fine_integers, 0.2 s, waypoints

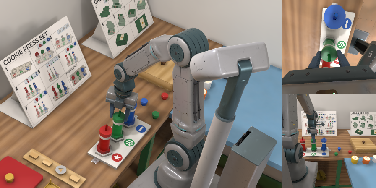R 382 -56 125, 0 1 -100, -93 -37 -1, 48. Base. Camera -344 1019 1367, 39 -65 -65, -78 -61 13
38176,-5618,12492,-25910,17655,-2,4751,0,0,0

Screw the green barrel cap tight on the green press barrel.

38248,-5659,12286,-21412,22777,-147,3760,6,1,-2
